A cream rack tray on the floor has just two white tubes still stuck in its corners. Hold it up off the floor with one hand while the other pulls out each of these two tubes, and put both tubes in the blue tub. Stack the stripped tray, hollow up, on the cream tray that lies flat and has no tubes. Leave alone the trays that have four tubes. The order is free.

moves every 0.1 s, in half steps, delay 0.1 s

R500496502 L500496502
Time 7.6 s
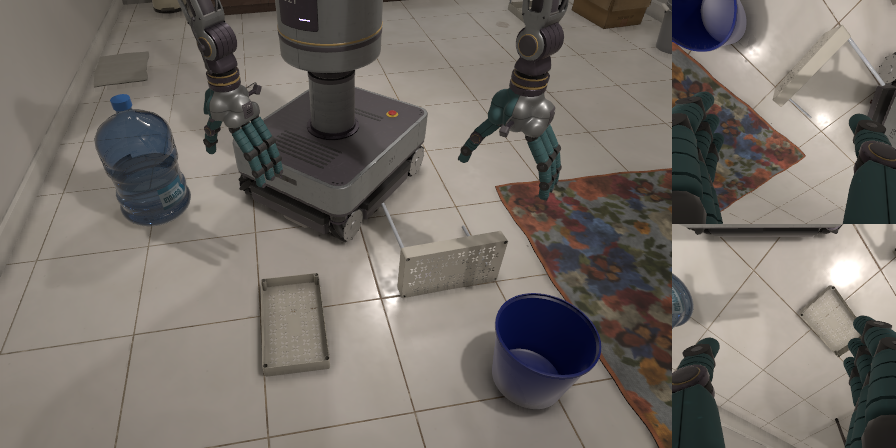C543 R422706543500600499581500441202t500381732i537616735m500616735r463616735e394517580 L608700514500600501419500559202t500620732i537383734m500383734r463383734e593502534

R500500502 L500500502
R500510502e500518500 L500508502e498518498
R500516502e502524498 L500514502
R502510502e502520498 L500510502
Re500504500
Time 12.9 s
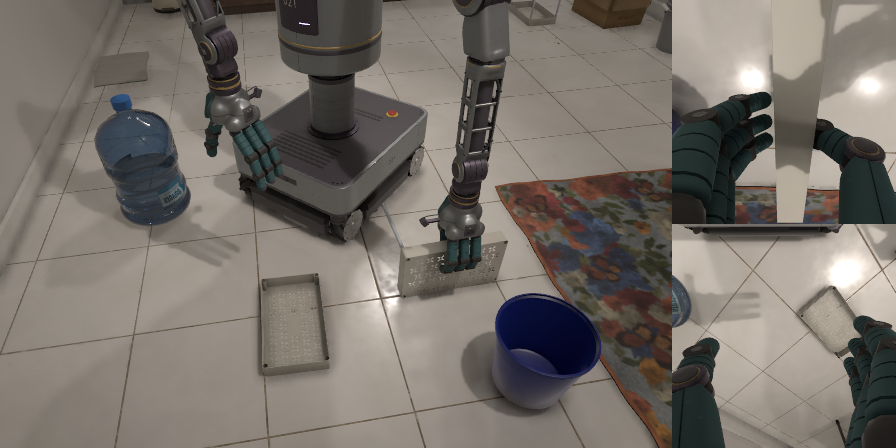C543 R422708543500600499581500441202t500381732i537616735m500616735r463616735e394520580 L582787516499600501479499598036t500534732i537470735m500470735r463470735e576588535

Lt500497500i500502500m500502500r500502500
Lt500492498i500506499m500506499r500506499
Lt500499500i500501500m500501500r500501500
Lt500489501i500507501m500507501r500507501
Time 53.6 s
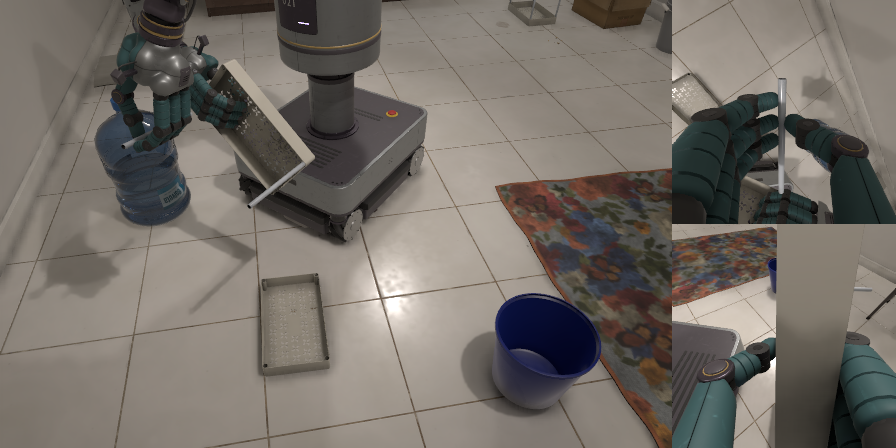C543 R423677559571552452449489414000t500482732i537508731m500507729r463506730e329561681 L387650490461592495415466539006t500515731i537481734m500481734r463480734e472478537

L612498467491486495500
L610498468493488495500
L612500467491488495500
L612502469491488493500
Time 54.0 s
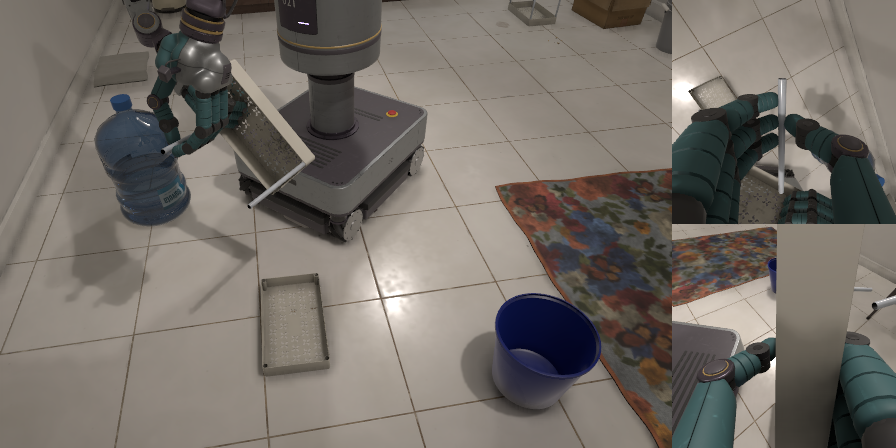C543 R423677559571552452449489414000t500482732i537508731m500507729r463506730e329561681 L410649482465592485410471533006t500515731i537481734m500481734r463480734e485473534

L612504469491486493500
L612506469491486493500
L614510471491488495500
L611512473491488495500
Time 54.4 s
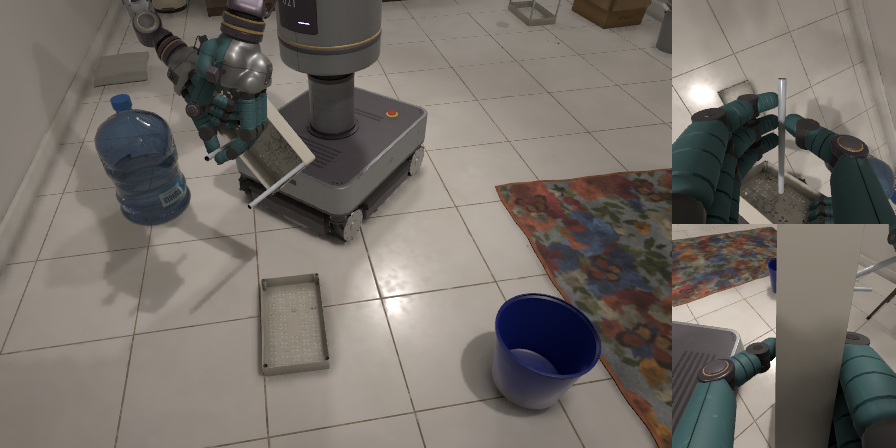C543 R423677559571552452449489414000t500482732i537508731m500507729r463506730e329561681 L436651474471592474406478525006t500515731i537481734m500481734r463480734e502470530

L611514473493486495500
L607516472491486495500
L609518472491488495500e549518483
L611522475491488495500
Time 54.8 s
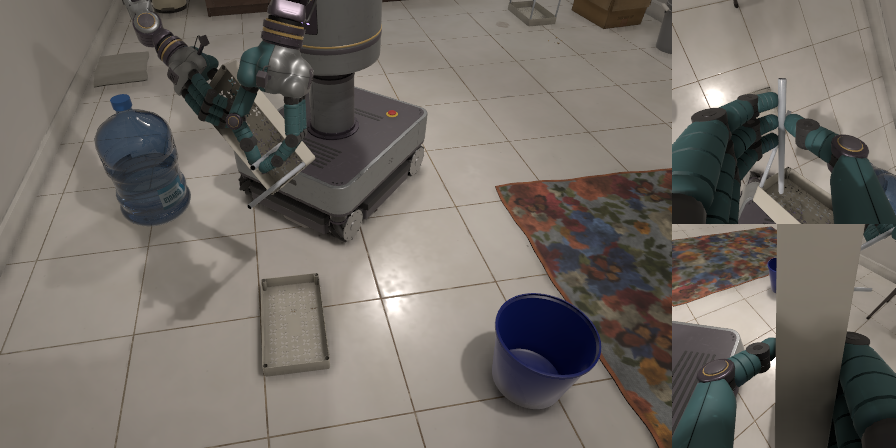C543 R423677559570552452449489414000t500482732i537508731m500507729r463506730e329561681 L456654469476591466404482519006t500515731i537481734m500481734r463480734e512471527

L611524475491486495500
L609526474491486495500
L607528478491486495500
L609532478489486494500
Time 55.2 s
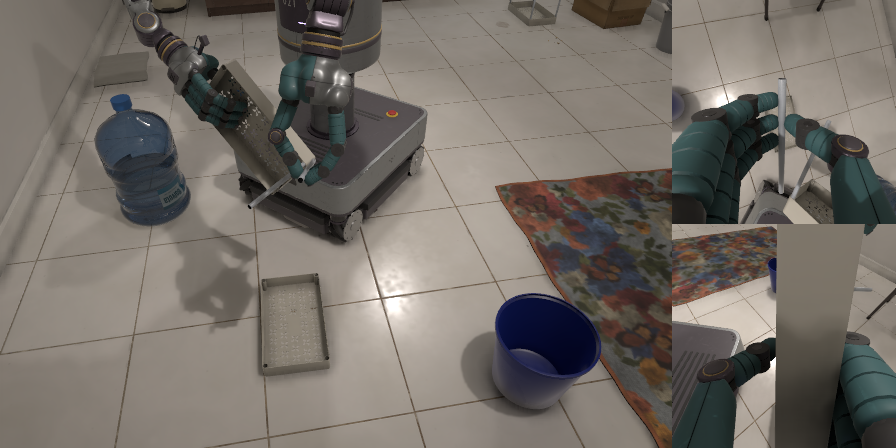C543 R423677559570552452449489414000t500482732i537508731m500507729r463506730e329561681 L482660462483589457401487510006t500515731i537481734m500481734r463480734e527477523

L609534478489486494500
L609534478491488495500
L607532478490488497500
L606534480488486496500
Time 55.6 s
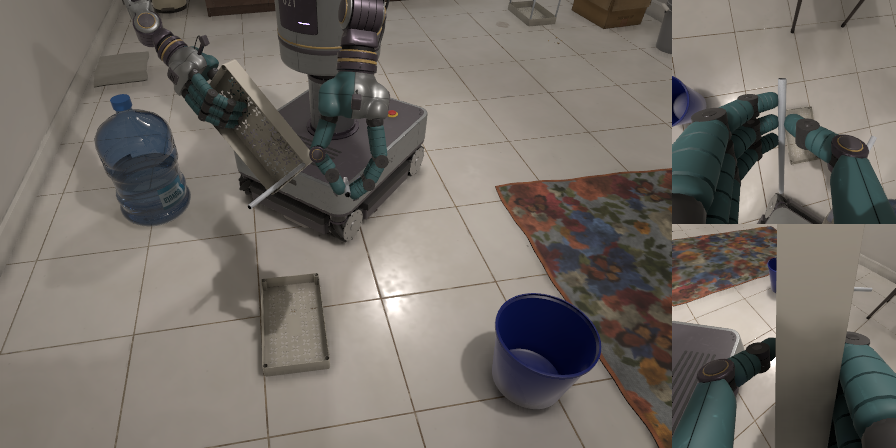C543 R423677559570552452449489414000t500482732i537508731m500507729r463506730e329561681 L502667458490587451401490503006t500515731i537481734m500481734r463480734e536484521

L606536480489486494500
L607534478489486494500
L607534478489486494500e538550490
L608534480491486495500e538552492
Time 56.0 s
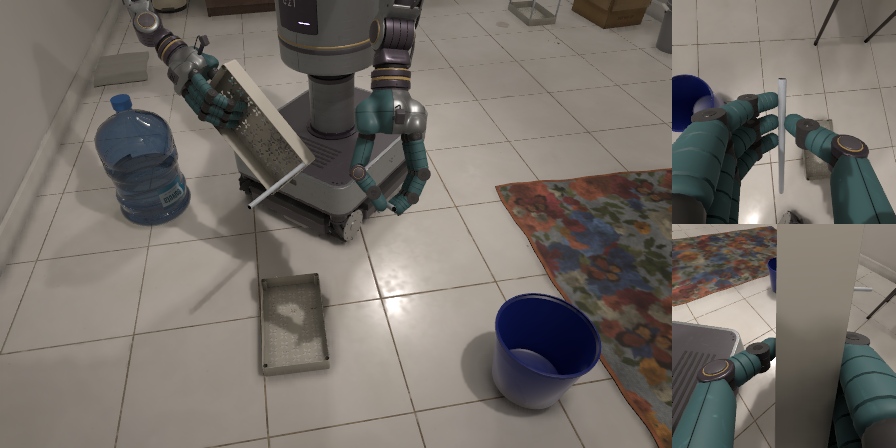C543 R423677559570552452449489414000t500482732i537508731m500507729r463506730e329561681 L524675453498583444400493494006t500515731i537481734m500481734r463480734e548493518

L606534480491486495500e536556491
L607534478489486494500e539556494
L606534480489486494500e539560496
L606534480489488494500e539560498
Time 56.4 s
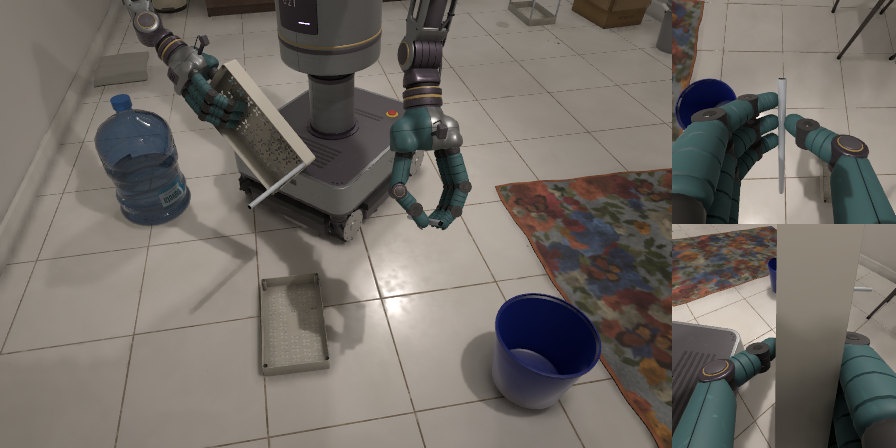C543 R423677559570552452449489414000t500482732i537508731m500507729r463506730e329561681 L547683448506579439401496485006t500515731i537481734m500481734r463480734e557504517

L606534480489488494500e536560500
L607534478489486494500
L606534480489486494500
L605532478489486494500
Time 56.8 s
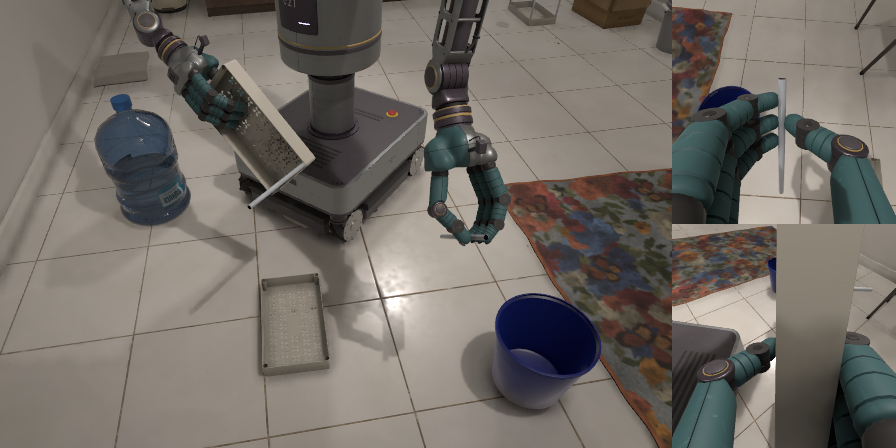C543 R423677559570552452449489414000t500482732i537508731m500507729r463506730e329561681 L570691443514574434403498477006t500515731i537481734m500481734r463480734e566516518

L604534480489486494500
L605534478489486494500
L607534478489486494500
L607532478491486495500
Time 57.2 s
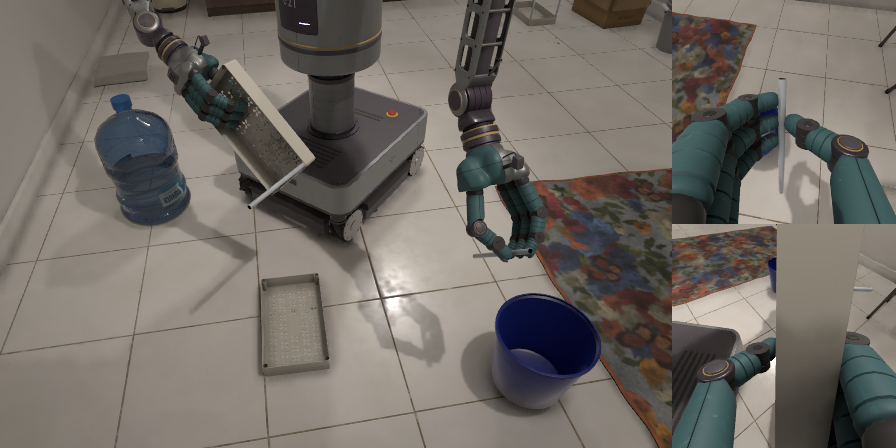C543 R423677559570552452449489414000t500482732i537508731m500507729r463506730e329561681 L592699438523568431405500468006t500515731i537481734m500481734r463480734e574529520

L602534479491488495500e519572511
L596530480491488495500
L590528483490488497500
L579522484490488497500
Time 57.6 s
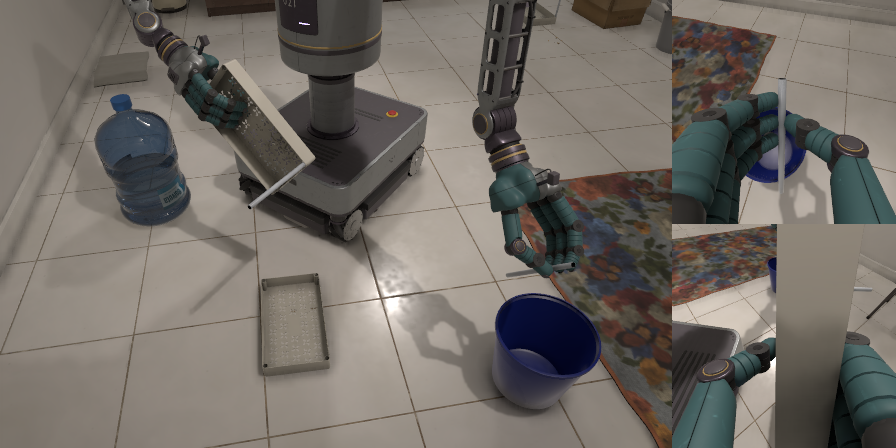C543 R423677559570552452449489414000t500482732i537508731m500507729r463506730e329561681 L614707433531563429408500460006t500515731i537481734m500481734r463480734e580543522

L565518488493490495500
L533508493
L512498498498498498500
hold
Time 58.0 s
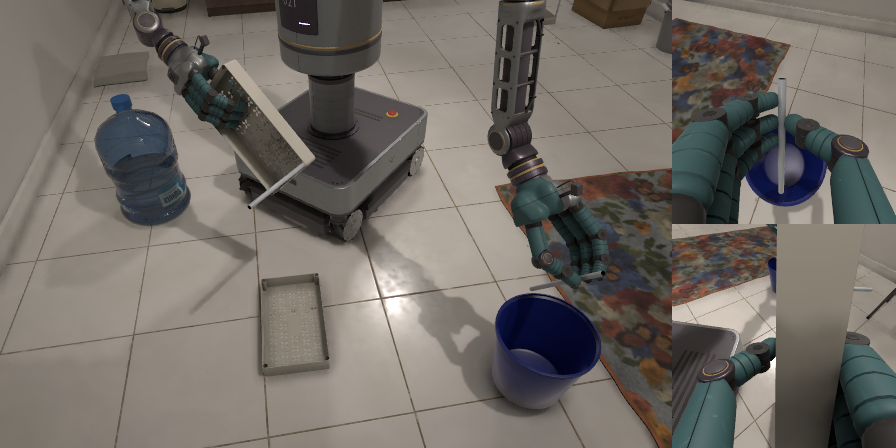C543 R423677559570552452449489414000t500482732i537508731m500507729r463506730e329561681 L627712430537559428411500454006t500515730i537481734m500481734r463480734e583553526

hold
hold
hold
L498494502
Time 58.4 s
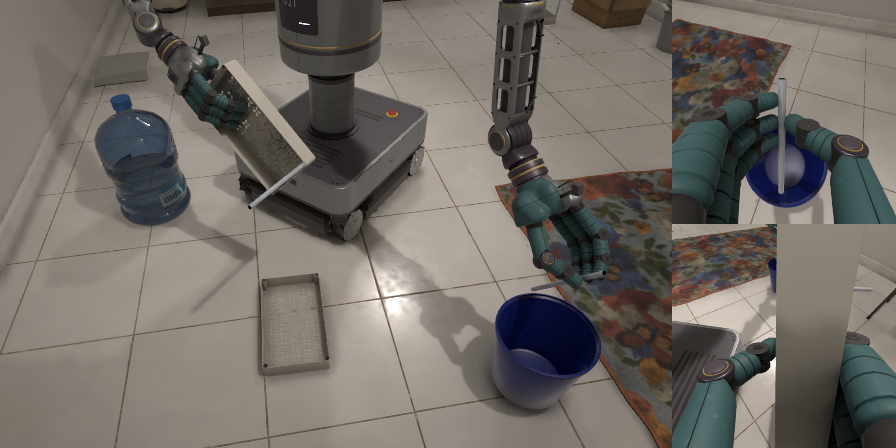C543 R423677559570552452449489414000t500482732i537508731m500507729r463506730e329562681 L627711430537559428411500454006t500515730i537481734m500481734r463480734e583553525

L496494501
hold
hold
hold
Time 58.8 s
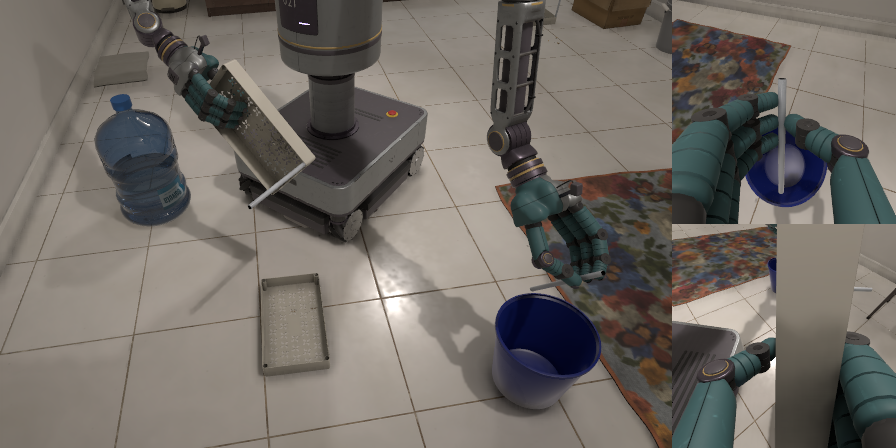C543 R423677559570552452449489414000t500482732i537508731m500507729r463506730e329562681 L627711430537559428411500454006t500515730i537481734m500481734r463480734e583553525

L497524495
L494556489500502500500
L491588491
L495596493
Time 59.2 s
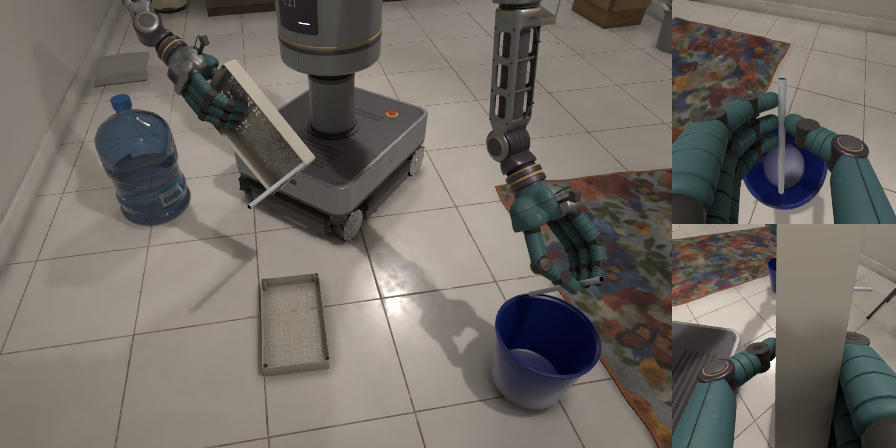C543 R423677559570552452449489414000t500482732i537508731m500507729r463506730e329561681 L626717428537559428411500455006t500515730i537481734m500481734r463480734e582560526

L494600499
L496598501
L497586504
L499574506
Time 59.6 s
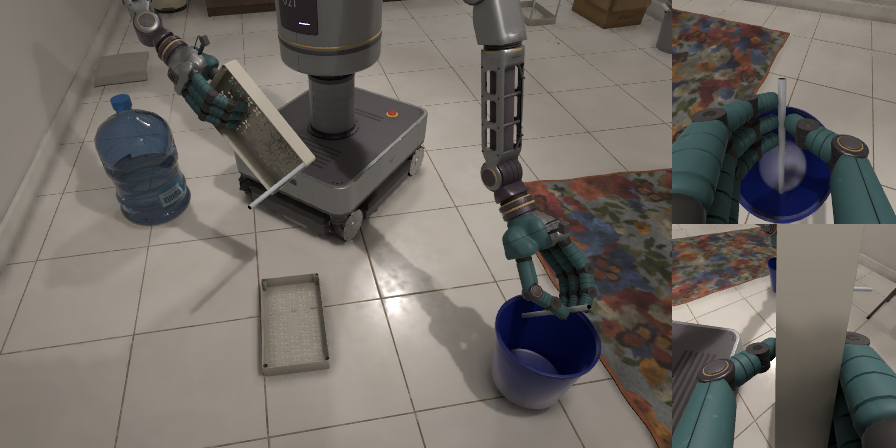C543 R423677559570552452449489414000t500482732i537508731m500507729r463506730e329561681 L626738427536559428411500455006t500515730i537481734m500481734r463480734e577585533

L499558504
L499546504
L499522504
hold
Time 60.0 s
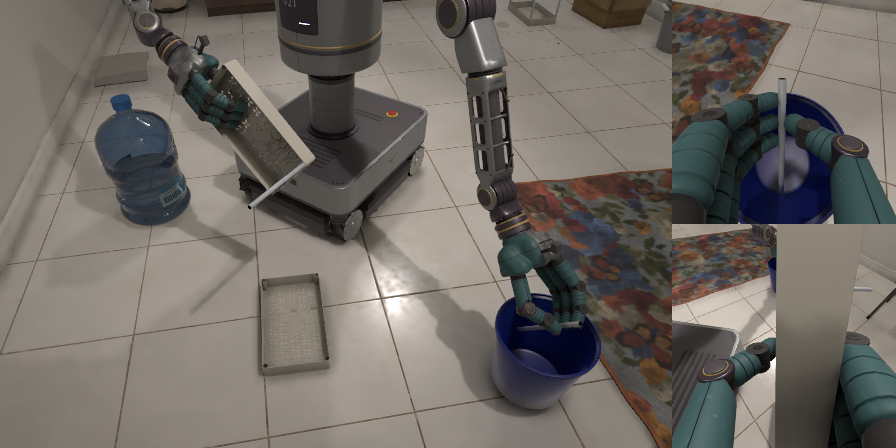C543 R423677559570552452449489414000t500482732i537508731m500507729r463506730e329561681 L626753427536559428411500455006t500515730i537481734m500481734r463480734e570608545

hold
hold
L498496502
hold
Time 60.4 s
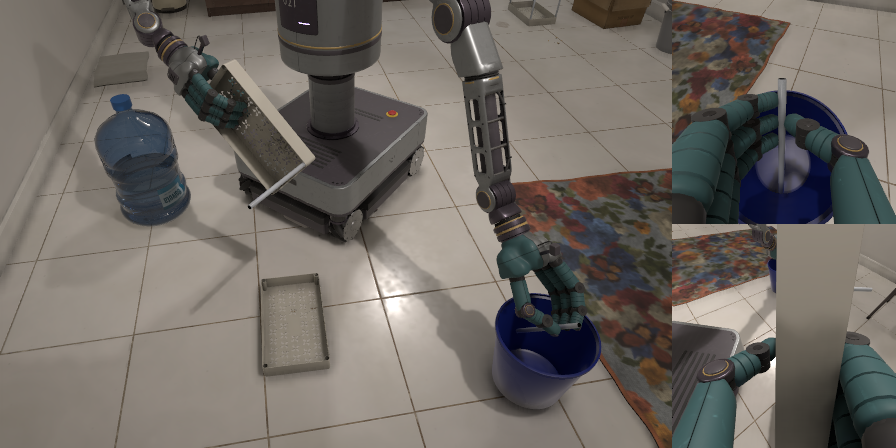C543 R423677559570552452449489414000t500482732i537508731m500507729r463506730e329562681 L625753427536559428411500455006t500515730i537481734m500481734r463480734e570607545

R500496502491494505500 Lt500496499i500506498m500506498r500506498
R500496502478486513500 L500490502t500499500i500501500m500501500r500501500
R500496502462474524500 L500486502t500501500i500499500m500499500r500499500
R500496502444460536500 L500484500t500500499i500498500m500498500r500498500
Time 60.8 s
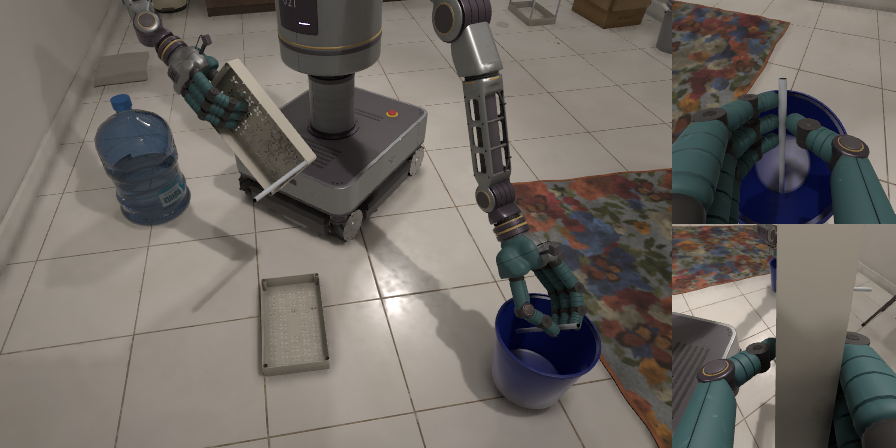C543 R423677559570552452457477413000t500482732i537508731m500507729r463506730e330563682 L625753427536558428411500455008t500517732i537481734m500480735r463480734e570607544

R500496500434452545500 L500484502t500501499i500497500m500497500r500497500
R498498502430452546500e518556543 L500480500t500502499i500497500m500497500r500497500
R500496502431452544500 L500466500t500513500i500491500m500492500r500491500
R497498504431452544500 L496444501t500518501i500487500m500487500r500487500e517426456
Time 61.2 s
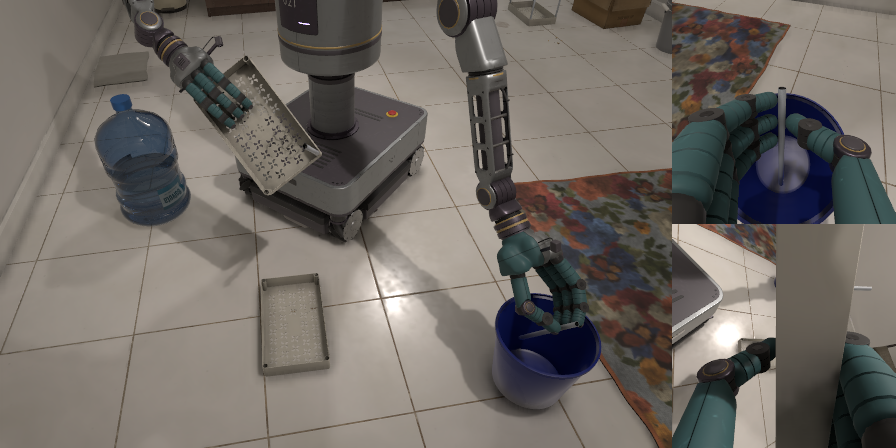C543 R423677559571552452507427432000t500481732i537508731m500507729r463506730e333573691 L625749427536558428411500455016t500520731i537476734m500476735r463475734e572600541

R500496502433452544500 L493418505t500522501i500483500m500483500r500483500e525392443
R500496502433454544500 L482402509t500521501i500482500m500482500r500481500e525372441
R500496500433454544500 L473396518504504501500t500520500i500481500m500481500r500481500e519364444
R500496502431452544500 L460396526509510497500t500515500i500487500m500488500r500487500e512362451
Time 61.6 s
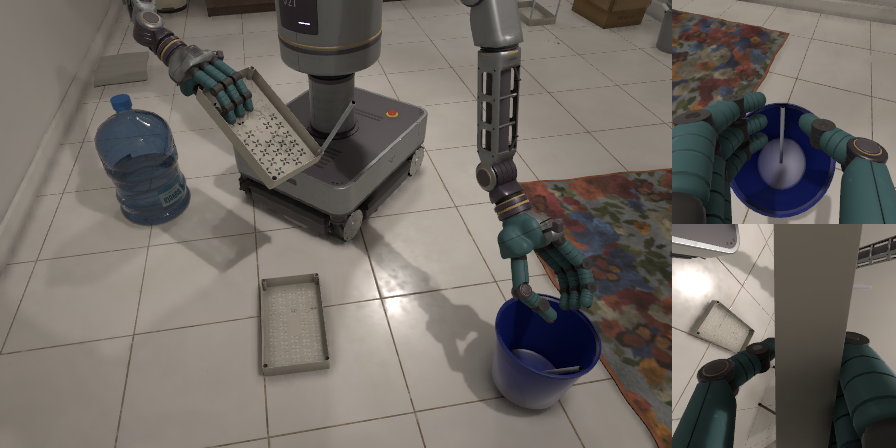C543 R423677559571552452546415475000t500481732i537507730m500507729r463506730e336581697 L623734429537558427411500455055t500541732i537458734m500458735r463457734e577582532

R500496500431452544500 L448404537515516494500i500494500m500494500r500495500e500364458
R500496502433454544500 L435416543522522491500
R500496500432454546500t500510498i500495497m500496499r500496497 L426428547526526490500
R500496502432452546500t500515497i500493496m500493499r500494496 L421438555526530490500r500501500
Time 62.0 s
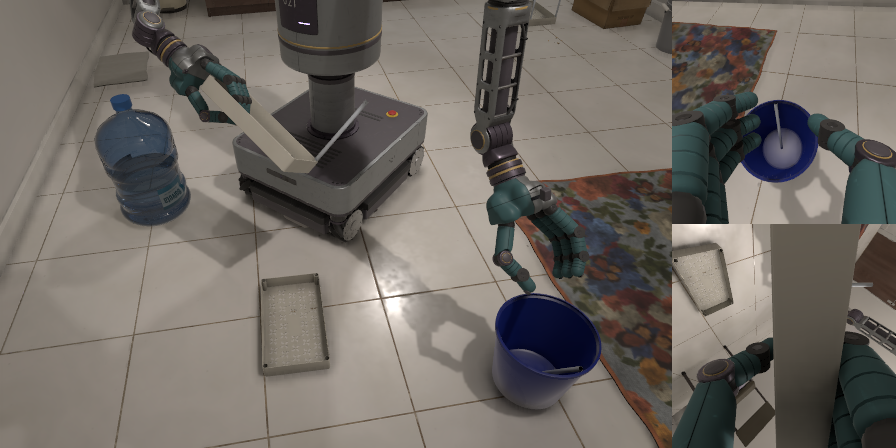C543 R423677559571552452570437535000t500481732i537507730m500507729r463507730e342592703 L612716437531565430406509467075t500553732i537449734m500449735r463448734e577553522

R500496502433452544500i500491495m500491498r500492495e534548517 L418446558524532491500
R500496502432452544500t500518495i500489494r500488494 L418450560524532491500
R500496500439458539500t500521491i500488494m500488494r500487493 L416450560523532493500
R500496500453468531500t500525489e521530509 L416450560521534493500e461416488
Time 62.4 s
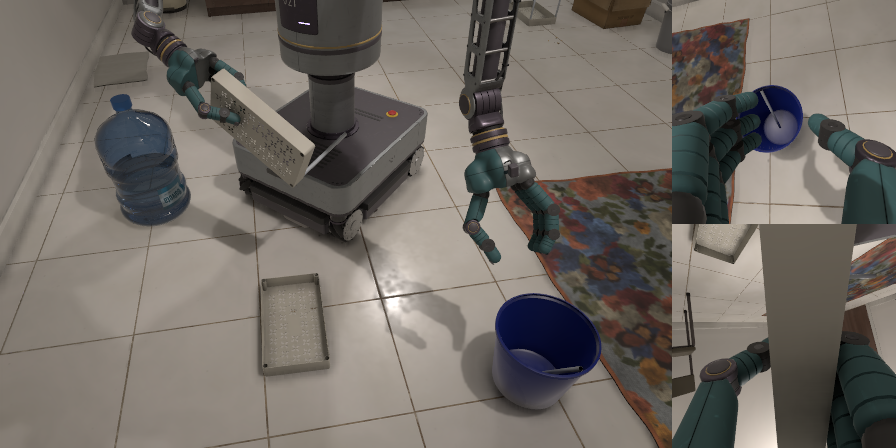C543 R423677559571552452561489578000t500482734i537506729m500507731r463508730e348600707 L595705449521574436402520491076t500553732i537449734m500449735r463449734e571532518

R500496502471480520500 L416452560521534493500
R502496502487492508500 L414452560521534493500
L416450560519536495500
R500496502500500498500 L416450562519538497500
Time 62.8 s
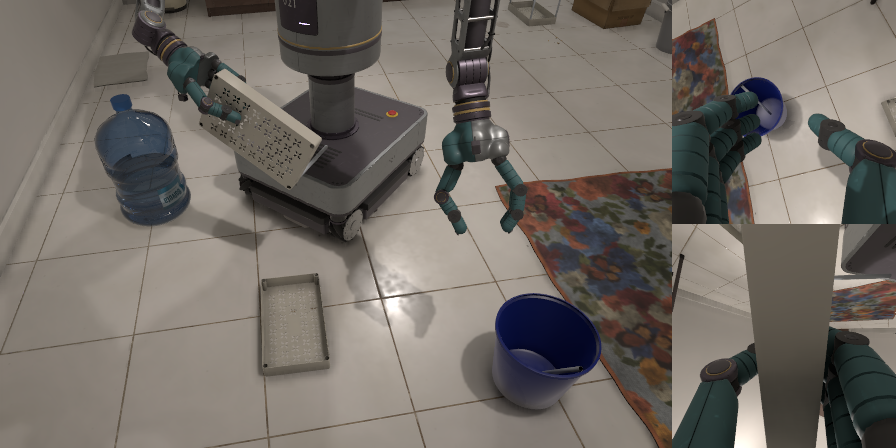C543 R423677559570552452550512586000t500482734i537506729m500507731r463508730e351604708 L577696462511582443405525518076t500553732i537449734m500449735r463449734e563515517

L416452562517538497500
L414452560517538496500
L416452562517538496500e468436511
R500496502 L416450560514538498500e468436513
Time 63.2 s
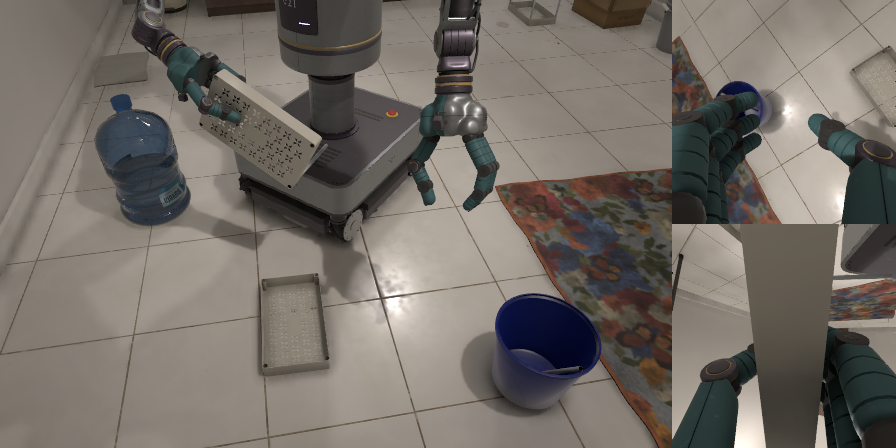C543 R423677559571552452550511586000t500482734i537506729m500507731r463508730e351604708 L560686474500587451414525545076t500553732i537449734m500449735r463449734e557500518

L414450560512538498500
L416452562512538498500
L414452562512540500500
L416452562512540500500
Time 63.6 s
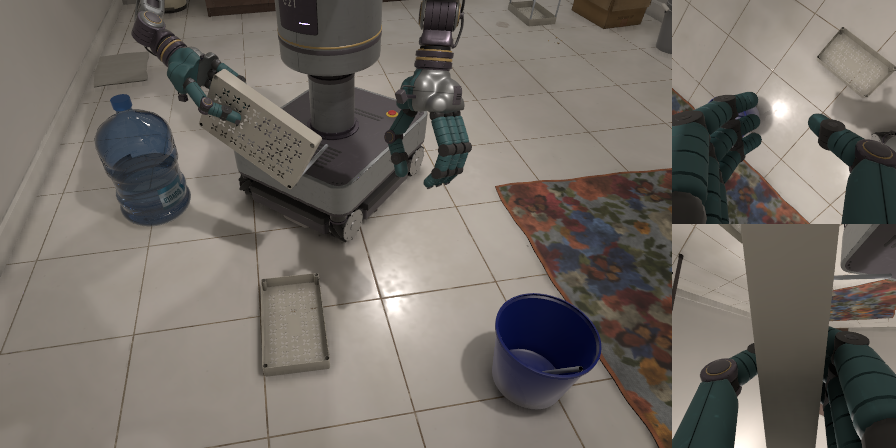C543 R423677559571552452550511586000t500482734i537506729m500507731r463508730e351604708 L542677487490591460430522567076t500553732i537449734m500449735r463449734e550487521

L416452560510540500500
L414452560510540502500
L414452562510540502500e486452524
L416452560510542502500e486452524
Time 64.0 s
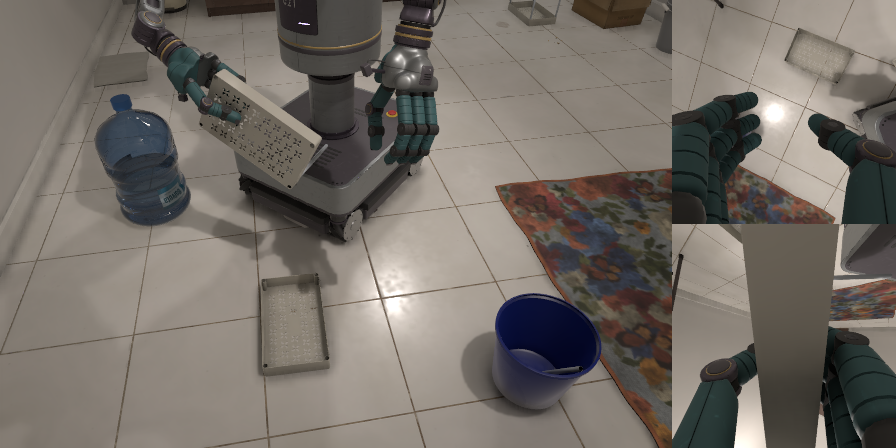C543 R423677559571552452550511586000t500482734i537506729m500507731r463508730e351604708 L525668499481593470451518585076t500553732i537449734m500449735r463449734e545475526

L414452560508542501500
L416452562508540503500
L416452562508540503500
L416452562508540503500
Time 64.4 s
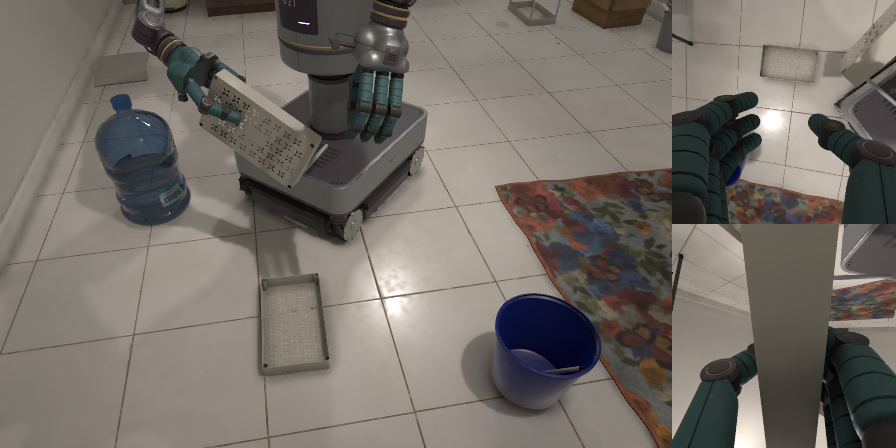C543 R423677559571552452550511586000t500482734i537506729m500507731r463508730e351604708 L507658512474595481477513597076t500553732i537449735m500449735r463449734e540465532

L414454562507540505500
L414452560505542505500
L416454560505542505500
L414456562505540507500
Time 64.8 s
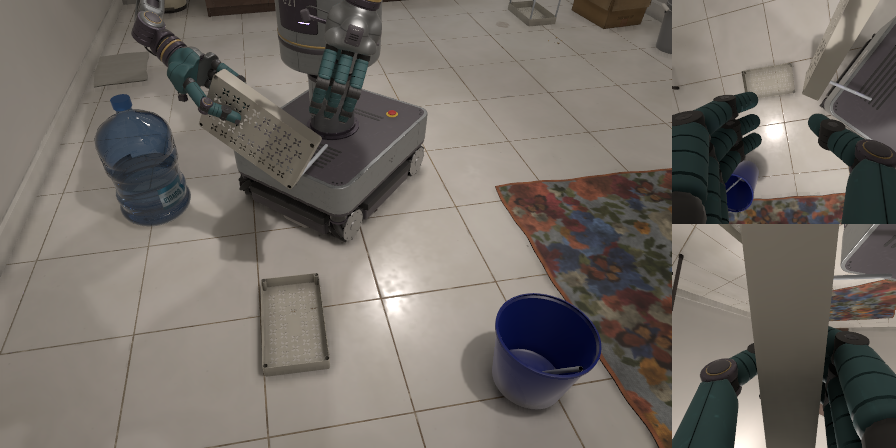C543 R423677559571552452550511586000t500482734i537506729m500507731r463508730e351604708 L489649524469595493506509599076t500553732i537449734m500449735r463449734e539457537

L414462562505540507500
L409468563503540507500
L410482561503540507500
L412498557505538509500
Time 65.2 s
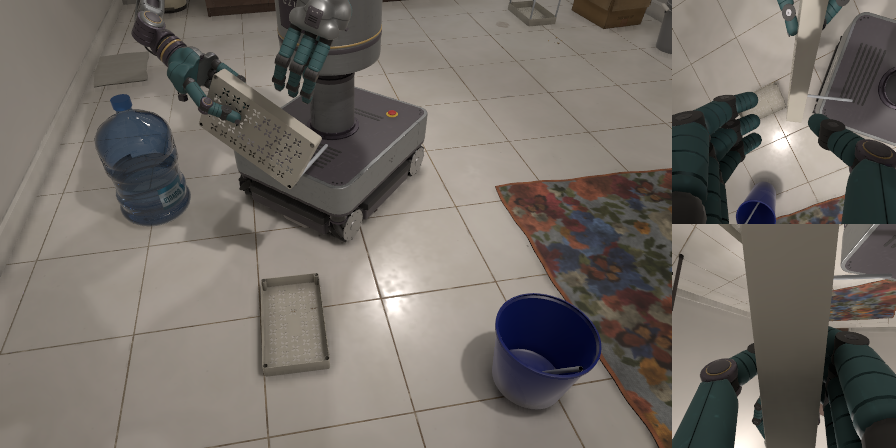C543 R423677559571552452550511586000t500482734i537506729m500507731r463508730e351604708 L471641537466594504533508594076t500553732i537449734m500449735r463449734e540454540

L428518546505530509500
L446538532503518507500
L464538521501508504500
L484520510
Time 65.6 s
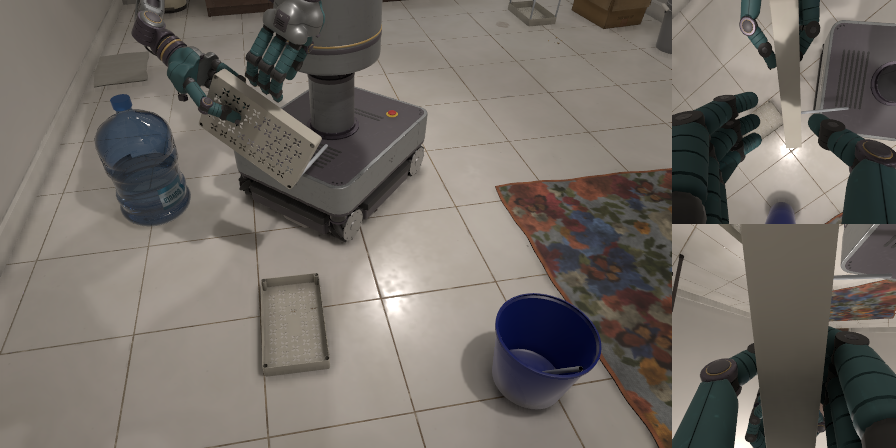C543 R423677559571552452550511586000t500482734i537506729m500507731r463508730e351604708 L457647545465593513550507586076t500553732i537449735m500449735r463449734e534462533

hold
L504496501500500502500
hold
L502498500
